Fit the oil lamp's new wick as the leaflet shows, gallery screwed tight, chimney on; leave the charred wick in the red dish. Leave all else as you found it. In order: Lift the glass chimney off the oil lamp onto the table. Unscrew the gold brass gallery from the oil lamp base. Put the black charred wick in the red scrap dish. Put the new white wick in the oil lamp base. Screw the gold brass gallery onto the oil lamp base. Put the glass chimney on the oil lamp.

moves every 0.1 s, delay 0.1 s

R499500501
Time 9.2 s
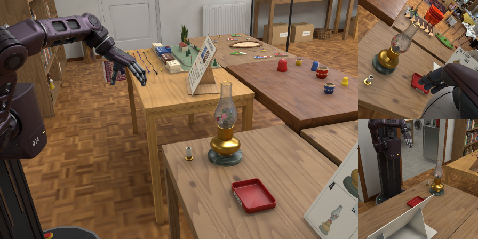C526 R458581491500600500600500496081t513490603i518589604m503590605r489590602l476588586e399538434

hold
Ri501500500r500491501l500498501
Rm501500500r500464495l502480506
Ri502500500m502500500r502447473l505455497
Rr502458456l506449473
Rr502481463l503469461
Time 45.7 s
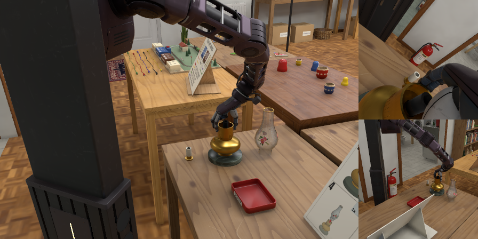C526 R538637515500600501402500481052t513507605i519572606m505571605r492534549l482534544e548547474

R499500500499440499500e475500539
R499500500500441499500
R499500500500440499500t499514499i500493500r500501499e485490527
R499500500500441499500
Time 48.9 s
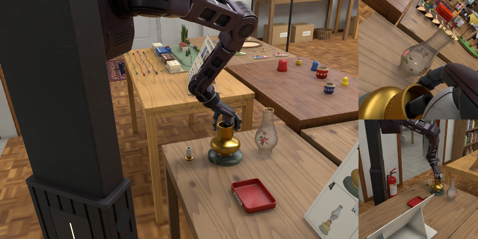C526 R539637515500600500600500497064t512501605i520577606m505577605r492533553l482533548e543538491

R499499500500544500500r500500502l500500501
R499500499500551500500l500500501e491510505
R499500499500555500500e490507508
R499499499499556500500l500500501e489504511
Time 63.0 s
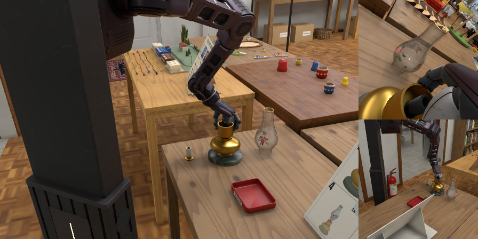C526 R539637514500600500600500493051t512506605i520571605m505570605r492535547l481535543e542537493

R499498501
R499499501500500500500
hold
hold
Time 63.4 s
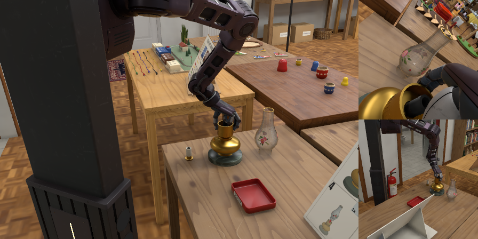C526 R539636514500600500600500498051t512506605i520571605m505570605r492535547l481535543e544537491

R498490499500504500500
R498481500500510500500
R499471500500519500500
R499467500500526500500
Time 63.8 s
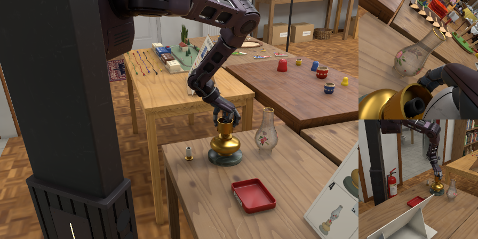C526 R538632514500600500599500489051t512506605i520571605m505570605r492535547l481535543e545535490

R498468498500528500500e503478505
R497474495500526500500e499476510
R493484486500527500500e498480509
R490493474499530500500e500490503
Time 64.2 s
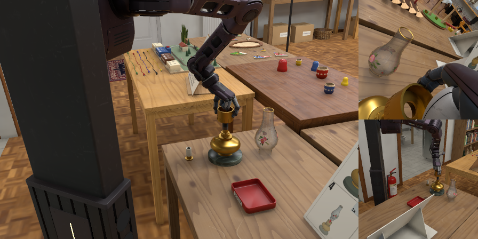C526 R538620513500600501589501455051t512506605i520571605m505570605r492535547l481535543e546527492

R486503462499537500500e504503494
R484511455499544500500
R483521454500548500500
R484529457500549500500
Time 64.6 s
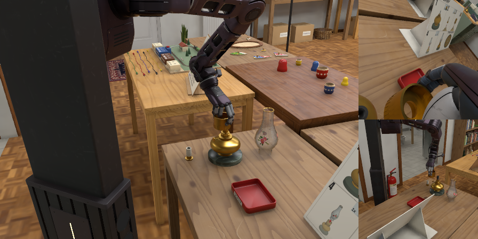C526 R533622498500600500554500416051t512506605i520571605m505570605r492535547l481535543e548526490

R486537462499549500500
R488541468499549500500t502513499i498493500m500493499r499501500
R491545476500548500500
R494547483500546500500
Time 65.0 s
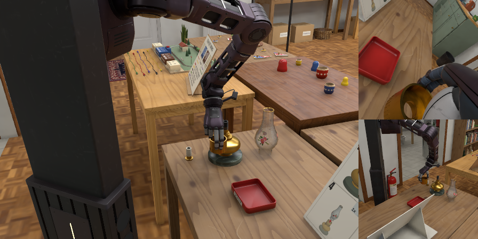C526 R528637484500600500490500401052t513506605i520571605m505570605r491536547l481535543e550538479

R497544489501541500500
R498539494501536500500
R499532498501528500500
R499526500501519500500
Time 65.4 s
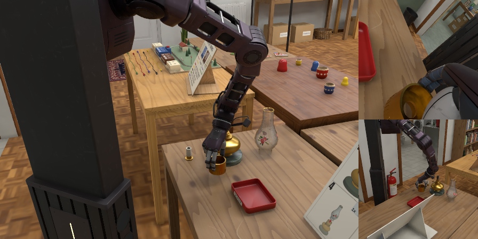C526 R527655480500600500439500421052t513506605i519571605m505570605r491536547l481535543e548552471

R499519500501510500500t499513499
R498513500
hold
R499501500
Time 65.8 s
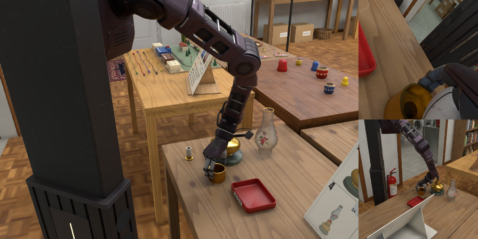C526 R527662480500600500429500429052t512506604i519571605m505570605r491536547l481535543e543559469

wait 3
Rt500510500i500495500m500495499
Rt500503500i500498500m500498500
Rt500499500i500501500m500501500
Rt500497500i500503500m500503500
Rt500495500i500505500m500505500
Rt500495500i500506500m500507500r500500501l500499503
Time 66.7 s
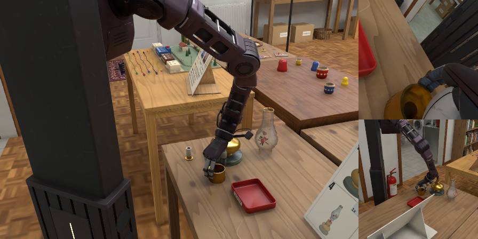C526 R527662480500600500429500429055t512504604i519572605m505571605r491536547l481535543e543559469

R499500500t500498500m500505500r500498505
Rr500499504l501498505
Rl501500503
Rt501501500r501499503l500500502
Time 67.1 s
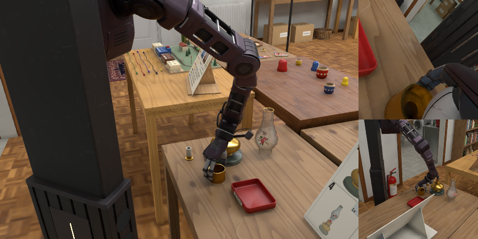C526 R527662480500600500429500429065t512500604i519578605m505578605r491534551l481533546e543559469

R499499500l500500501
R499493500r500499503l500500501
R499484500l501499502
R500471500
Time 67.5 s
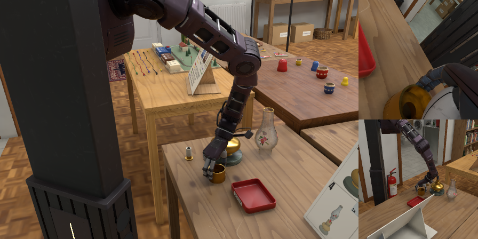C526 R527660480500600500429500429064t513501604i519578605m505578605r492533554l482533548e543559469

R500459502
R502449507
R503445514499501500500
R507447525
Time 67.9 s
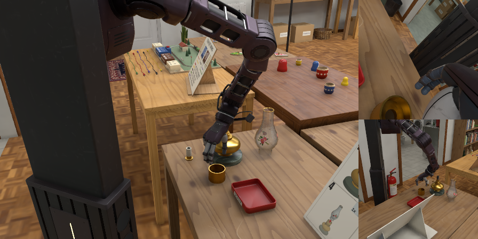C526 R528644482500600501429501429064t513501604i519578605m505578605r492533555l482532550e552547466

R511453535
R515462545500501501500
R516471550
R516482551500501500500e489496534
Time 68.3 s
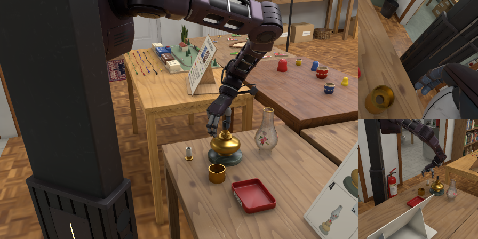C526 R532626496500600501428500430064t513501604i519578605m505578605r492533555l482532550e556536468

R514491546e485498538
R510499535e484502532
R507503523
R503503510
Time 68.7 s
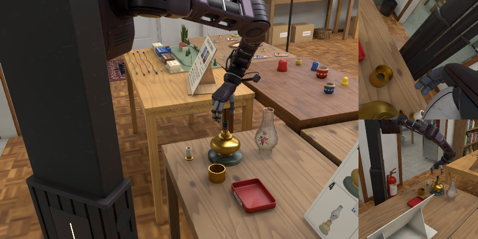C526 R538624513500600500428500431064t513501604i519578605m505578605r492533555l482532550e551536481

R500501503
hold
hold
R499512500t500506500i500495500m500494500
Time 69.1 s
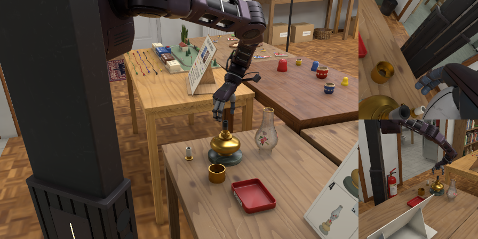C526 R538624514500600500428500431064t513501604i519578605m505578605r492533555l482532550e548537484

R500524500t500512500i500489500m500488500
R499529500t500512500i501489500m500488500
R499524500t500506500m500496500
R498514499t500504500i500498500m500498500
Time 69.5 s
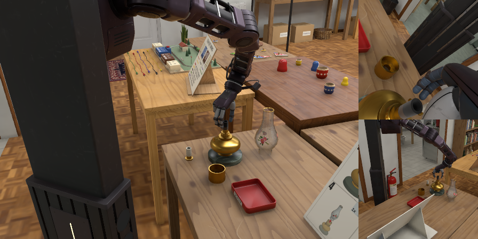C526 R538633515500600500428500431042t513512605i520567605m505566605r492533555l482532550e544543486

Ri500496500m500497500
Rt500503500m500496500
Rt500504499m500497499
Rt500502500m500499500
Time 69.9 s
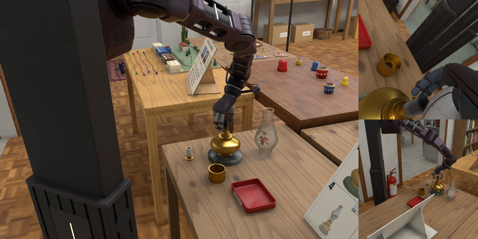C526 R538635514500600500428500431035t513516604i520563606m505563605r492533555l482532550e542546487

R499500500
Rt500503501i500494500m500496501
Rt500504500m500495500
Rt500505500i500494500m500494500
Rt500505500i500494500m500494500
Rt500505500i500494500m500494500
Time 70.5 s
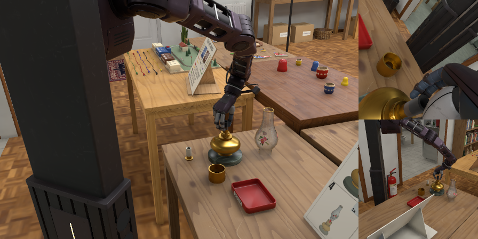C526 R538635514500600500428500431025t513520605i520557606m505558606r492533555l482532550e542546487

Rt500505500i500494500m500494500
Rt499505500i500494500m500494500
Rt499500500i499499500m500494500
Rt500504499i499496499m500498499
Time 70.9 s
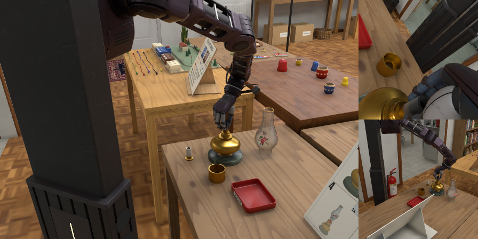C526 R538635514500600500428500431015t513524605i521551606m505551606r492533555l482532550e542546487

Rt501510497i499494498m500497498r500501499l500501499
R499498500t501512496m500496497r500500497l500500498
R499490500t501511497i499494498l501500498
R499481500500499500500r500500498l501500498
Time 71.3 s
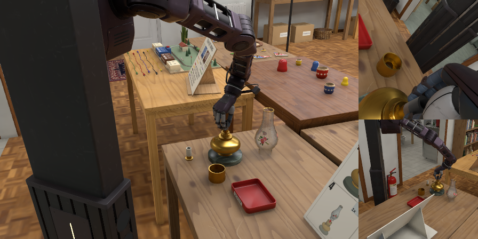C526 R538635514500600500428500431013t513525605i521551606m505551606r492534554l482533549e542546487

R500474498500498500500i498493498r500500498l501500498
R500473494500497500500t501512497m500494498r500500498l500500498
R503480481500497500500t502513496i498492497m500494497r500500498l500500498
R507490467499496500500t502514496r500500498l500500498
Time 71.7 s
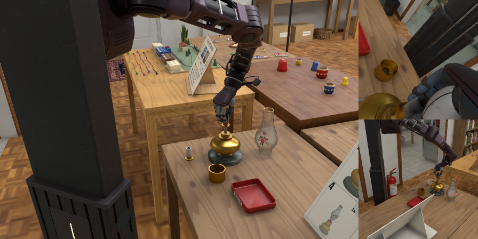C526 R539627514500600501430501429013t513525604i520551606m505550605r492533551l483533546e548539484

R510497453499495500500r500500498
R512500446500494500500r500501498l500501499
R513503441500494501500l500501499
R513505440500494500500e513491461
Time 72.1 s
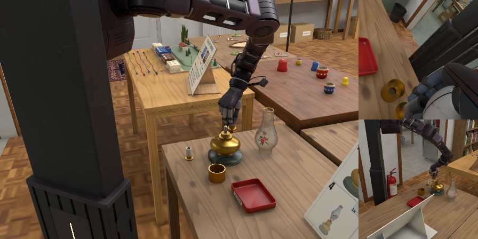C526 R543624498501600500434501424012t513525605i520550606m505550605r492533549l482533544e556533471

R513509440499494500500
R513512442499494500500
R513517443499493500500r500501499l500501499
R513521446500493500500e501508469
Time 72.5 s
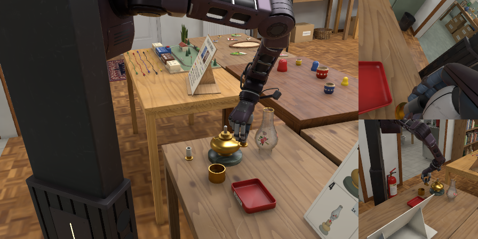C526 R549628474500600500441500419012t513525605i520550606m505550605r492534548l482534544e560531456

R511526454500494500500e498515478
R508530465500495499500e495520486
R504527480r499501499e494520498
R501521490e494517502
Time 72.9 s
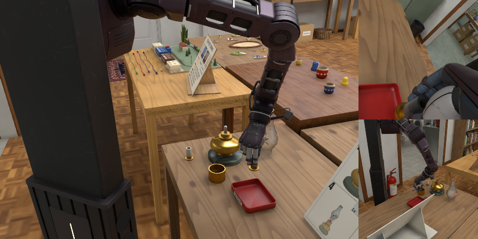C526 R554638455500600500448500415012t513525605i520550606m505550605r492535547l482535543e559536447

R500512497
R499505500500500500500
R499500501
hold
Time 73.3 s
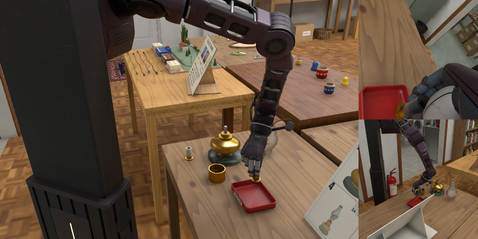C526 R555644453500600500449500414012t513525605i520550606m505550605r491536547l482535543e558540448

hold
hold
R499509500
R499519500
R499527500
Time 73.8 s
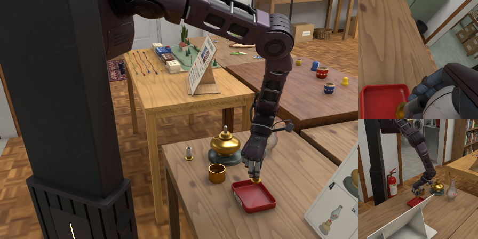C526 R555645453500600500449500414012t513525605i520550606m505550605r491536547l482535543e557541448

R499529500
R499527501
R499522500
R500515500
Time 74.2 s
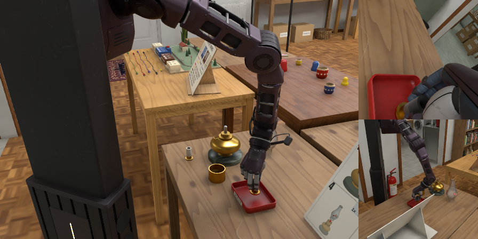C526 R554657453500600500449500414012t513525605i520550606m505550605r491536547l482535543e552551453

R499510500
R499505500
hold
hold
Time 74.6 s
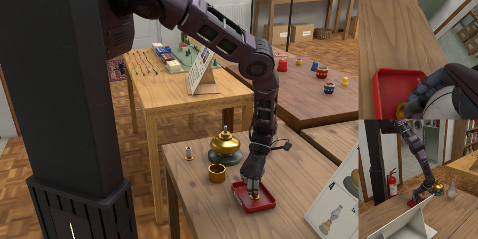C526 R555661453500600500449500414012t513525605i520550606m505550605r491536547l482535543e549556455

hold
hold
hold
R500499500
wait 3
Rt501507498i499496499m500497499
Rt501500500i500499500m500499500
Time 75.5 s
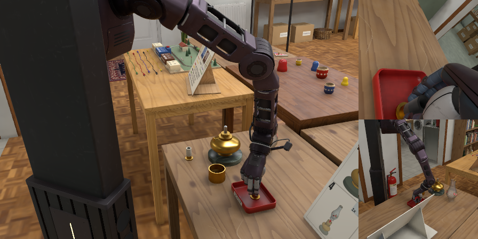C526 R555661453500600500449500414012t513525605i520550606m505550605r491536547l482535543e549556455

Rt500498500i500502500m500502500
Rt500496500i500504500m500504500
Rt500491499i500512499m500512499r500500501l500500501
Rt500489500i500514500m500513500r500498505l501498502
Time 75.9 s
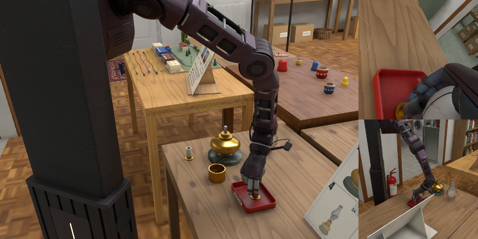C526 R555661453500600500449500414017t513522605i520553606m505552605r491536547l482535543e549556455

Rt500494500i500509500m500509500r500499504l501498504
Rr501498504l500499503
Rr500500504l500500502
Rr500500504l500500503
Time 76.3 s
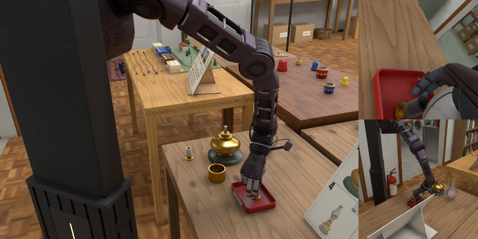C526 R555661453500600500449500414038t513514605i520565606m505564605r491534551l482533546e549556455

hold
hold
R499496501500501500500l500500501
R499490501500503500500
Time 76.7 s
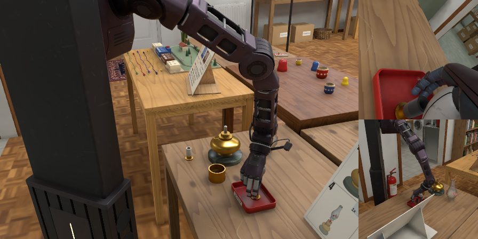C526 R555661453500600500449500414038t513514605i520565606m505564605r492534555l482533549e549556455

R500481500500510500500
R500474500500520500500l501500501
R497472503500526500500
R492477508500526500500
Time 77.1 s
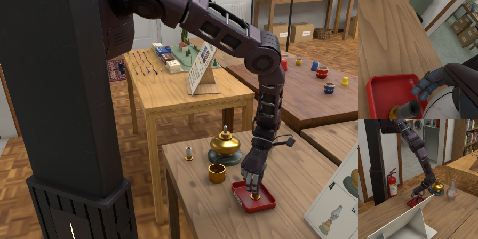C526 R555655453500600500438500422038t513514605i520565606m505565605r492534555l482533550e553551451

R485483517500528500500
R478487527500534500500
R472490536500541500500
R468492539500546501500
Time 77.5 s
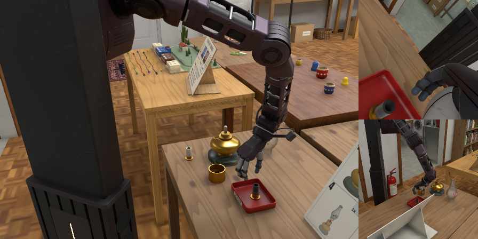C526 R550647459501600500412501452038t513514605i520565606m505565605r492534555l482533550e556545446

R466494541501548501500
R465495541501549500500e502496492
R465496542501549500500
R465497542500549500500
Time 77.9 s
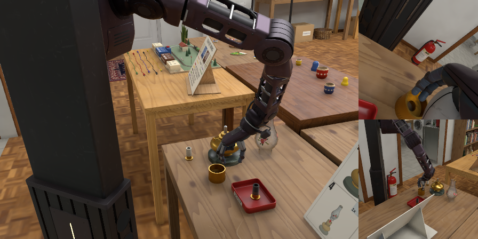C526 R537645474501600500401501514038t513514605i520565606m505565605r492534555l482533550e557543443

R465498542500549501500
R465499542501549500500
R465500542501549500500
R464501543501549499500
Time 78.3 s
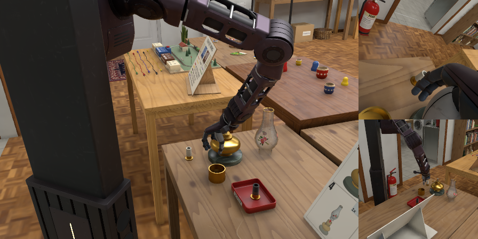C526 R523644491500600499431500573038t513514605i520565606m505565605r492534555l482533550e556544444

R466502539500546499500
R469503535500542499500
R476504527500531500500
R481505520501516500500
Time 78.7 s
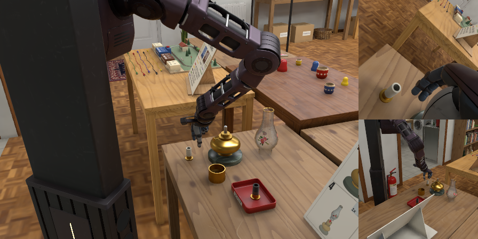C526 R510645506500600499488501599038t513514605i520565606m505565605r492534555l482533550e551554452

R488505513501505499500
hold
hold
R499500500500500500500
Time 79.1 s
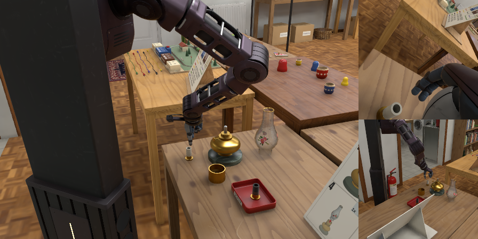C526 R505646512500600500503500600038t513514605i520565606m505565605r492534555l482533550e546560456

hold
R499501501
R497509503
R495519505
R495528504
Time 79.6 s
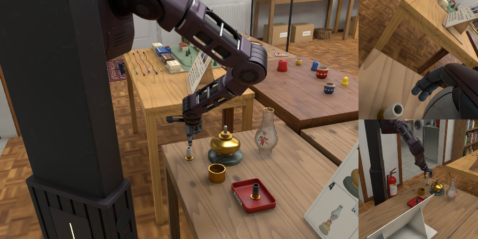C526 R505649513500600500503500600038t513514605i520565606m505565605r492534555l482533550e546560457

R497532502
R498528501e484515504
R499520500e488510504
R499510500
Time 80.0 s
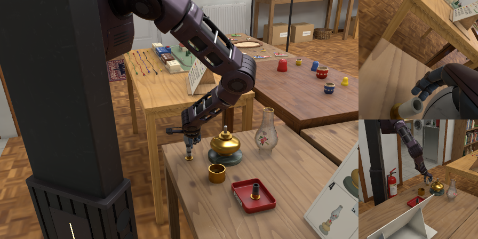C526 R504660514500600500502500600038t513514605i520565606m505565605r492534555l482533550e539567458

hold
hold
hold
Rt500505500i500494500m500495500
hold
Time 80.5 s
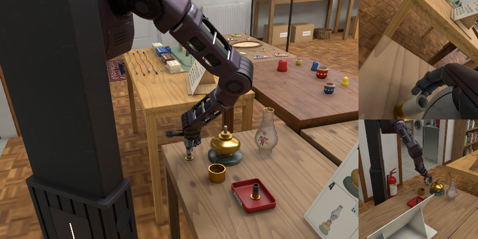C526 R504662514500600500502500600038t513514605i520565606m505564605r492534555l482533550e537569459

Rt500505500i500494500m500495500
Rt500504500i500493500m500495500
Rt500504500i500493500m500495500
Rt500504500i500493499m500495500
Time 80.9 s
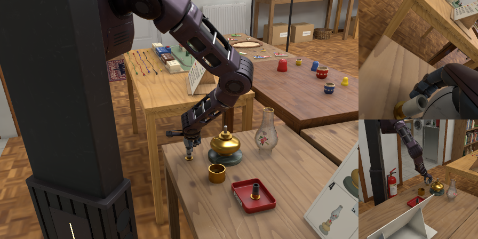C526 R504662514500600500502500600024t513520605i520556606m505557605r492534555l482533550e537569459

Rt500505500i500493499m500495500
Rt499505500i500494500m500495500
Rt499500500i499500500m500495500
Rm500495500
